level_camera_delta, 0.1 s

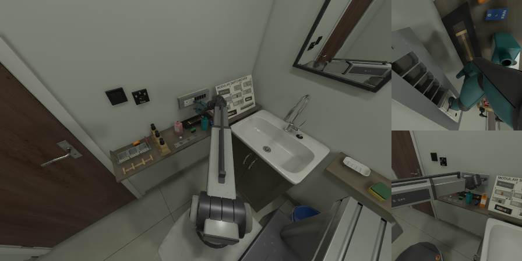R -8 595 849, -87 -5 50, -3 100 4, 30, tips 9 14 121, 15 83 123, 6 36 87, -8 31 78, -18 32 70. Base. Camera 770, 0 72 70, 100 0 0

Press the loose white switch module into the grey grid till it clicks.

R490500508497501497507t525493501i500501500m500500499r500500499l500500500 B500500500
